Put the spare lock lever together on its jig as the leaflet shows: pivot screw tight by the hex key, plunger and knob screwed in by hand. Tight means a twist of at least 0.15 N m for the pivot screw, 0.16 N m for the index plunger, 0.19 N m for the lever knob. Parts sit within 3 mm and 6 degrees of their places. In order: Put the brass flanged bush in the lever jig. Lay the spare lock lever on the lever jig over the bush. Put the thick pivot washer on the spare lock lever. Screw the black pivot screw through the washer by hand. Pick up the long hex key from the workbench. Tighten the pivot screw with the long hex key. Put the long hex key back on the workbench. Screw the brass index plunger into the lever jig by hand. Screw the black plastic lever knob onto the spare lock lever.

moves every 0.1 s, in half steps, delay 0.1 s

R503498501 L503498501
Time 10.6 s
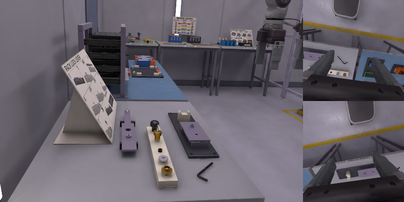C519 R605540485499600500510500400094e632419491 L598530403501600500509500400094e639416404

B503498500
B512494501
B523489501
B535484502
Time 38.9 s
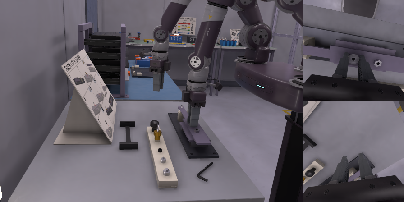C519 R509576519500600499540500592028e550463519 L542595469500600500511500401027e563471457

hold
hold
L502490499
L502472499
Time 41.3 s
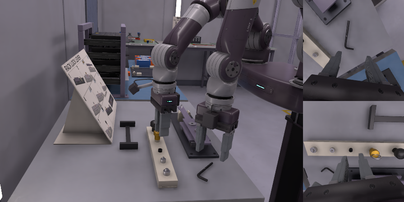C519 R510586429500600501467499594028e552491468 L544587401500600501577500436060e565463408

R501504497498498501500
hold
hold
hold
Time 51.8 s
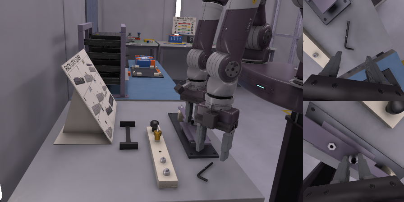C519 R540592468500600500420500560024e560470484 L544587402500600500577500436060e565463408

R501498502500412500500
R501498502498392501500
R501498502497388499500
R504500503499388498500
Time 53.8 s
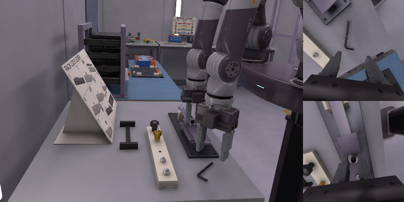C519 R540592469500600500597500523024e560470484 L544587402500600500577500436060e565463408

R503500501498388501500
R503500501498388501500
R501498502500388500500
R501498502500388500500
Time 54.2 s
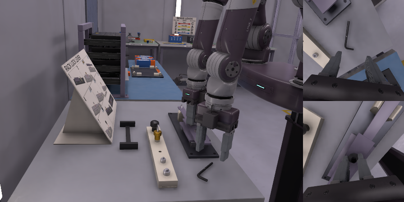C519 R540592469500600500558500581024e561470484 L544587402500600500577500436060e565463408

R503498501500388500500
R504498503497388499500
R501498502497396499500
R501498502500434500500
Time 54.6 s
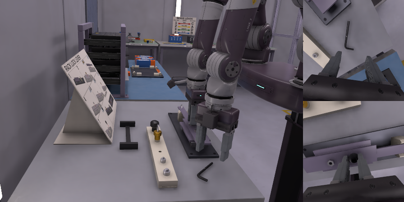C519 R540592469500600500480500598024e561470484 L544587402500600500577500436060e565463408

hold
hold
R501500502498500501476
hold
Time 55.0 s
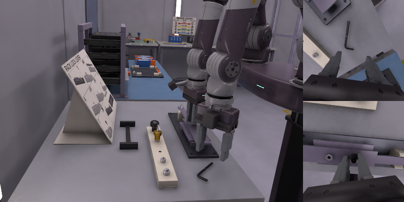C519 R540592468500600500461500592024e561470484 L544587402500600500577500436060e565463408

hold
R503498501
R503498501500508500500
R503498501500546500500
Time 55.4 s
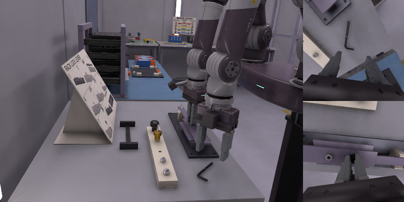C519 R540592469500600500462500592012e561470484 L544587402500600500577500436060e565463408

R503498501500588500500
R503498501500608500500
R503498501500612500500
R503498501500612500500
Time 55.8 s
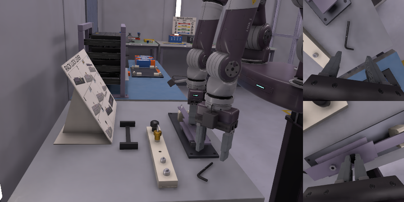C519 R540592469500600500523500597012e561470484 L544587402500600500577500436060e565463408

R503498501500612500500
R502498499502612499500
R502498499502612499500
R502498499501612502500
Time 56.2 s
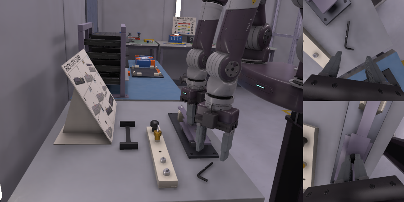C519 R540592469500600500587500549012e560470484 L544586402500600500577500436060e565463408

R502498499501612502500
R502498499500612500500
R502498499500612500500
R502498499500610500500
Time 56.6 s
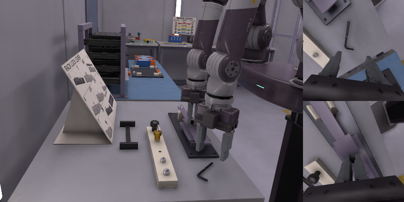C519 R540592469500600500595500469012e561470484 L544587402500600500577500436060e565463408

R502498499498610501500
R500498500499612503500
R500498500501612502500
R500498500500612500500
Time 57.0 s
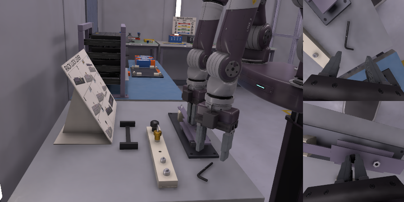C519 R540592469500600500542500409012e561470484 L544586402500600500577500436060e565463408

R500498500500612500500
R500498500500612500500
R500498500501612502500
R500498500501612502500
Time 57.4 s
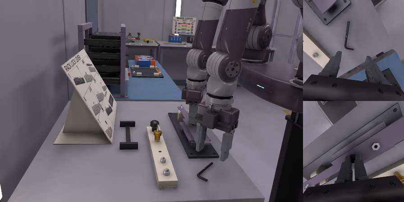C519 R540592469501600500462500408012e560470484 L544587402500600500577500436060e565463408

R500498500501612502500
R500498500499612503500
R501498502499612503500
R501498502501612502500
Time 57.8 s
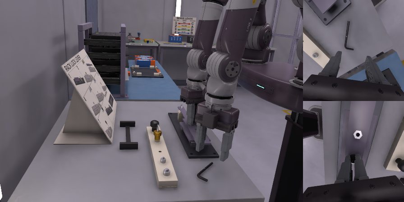C519 R540592469500600500406500465012e560470484 L544587402500600500577500436060e565463408

R501498502500612500500
R501498502500610500500
R501498502501604502500
R501498502501566502500
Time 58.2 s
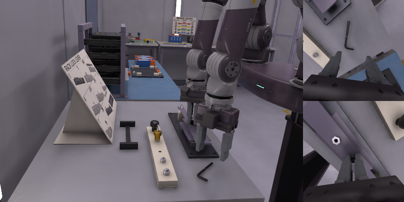C519 R540592469500600500410500544012e560470484 L544587402500600500577500436060e565463408

R503498501500526500500
R503498501500504500500
hold
hold
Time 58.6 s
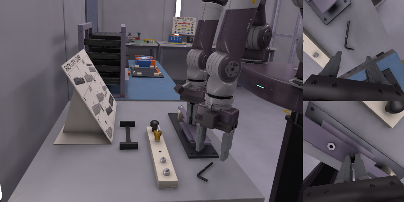C519 R540592469500600500421500561012e561470484 L544587402500600500577500436060e565463408

R503498501500500500514
R503498501500500500512
hold
hold
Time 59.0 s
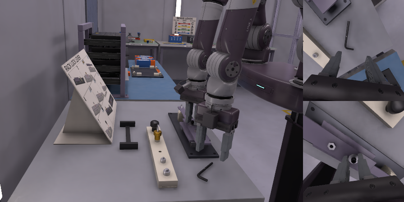C519 R540592468500600500421500561024e561470484 L544587402500600500577500436060e565463408

R501498502500492500500
R501498502500454500500
R501500502500414500500
R501500502498392501500
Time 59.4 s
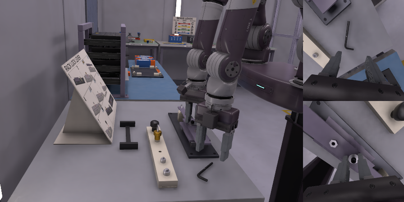C519 R540592468500600500409500542024e561470484 L544587402500600500577500436060e565463408

R503498501497388499500
R504498503499388498500
R501498502500388500500
R501498502500388500500
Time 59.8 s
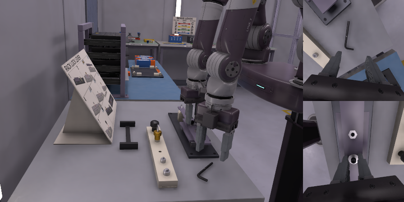C519 R540592469500600500407500463024e561470484 L544587402500600500577500436060e565463408

R501498502500388500500
R501498502499388498500
R503500501499388498500
R503500501500388500500
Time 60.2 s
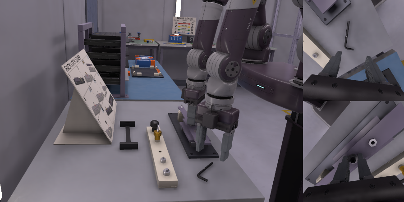C519 R540592468500600500465500406024e561470484 L544587402500600500577500436060e565463408

R502498504498388501500
R502498504499390498500
R501498502499388498500
R501498502500388500500
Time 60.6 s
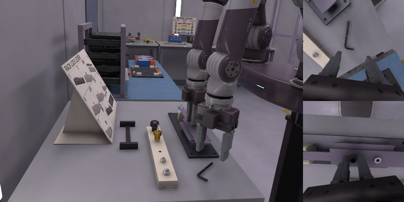C519 R540592469500600500544500410024e561470484 L544587402500600500577500436060e565463408

R501498502498388501500
R503500501500388500500
R503500501500388500500
R503498501500388500500
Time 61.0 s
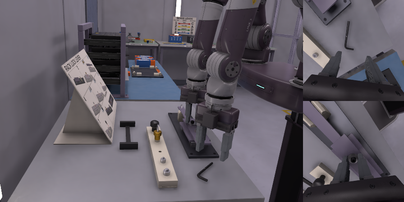C519 R540592469500600500596500472024e561470484 L544587402500600500577500436060e565463408

R501498502500388500500
R501498502500390500500
R501498502499390498500
R502498504497388499500
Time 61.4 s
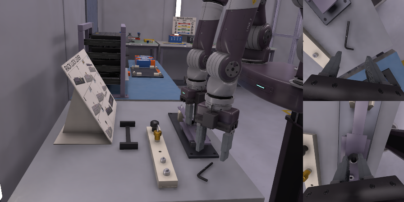C519 R540592468500600500586500551024e561470484 L544587402500600500577500436060e565463408

R501500502498388501500
R503500501498388501500
R503498501500388500500
R501498502500388500500
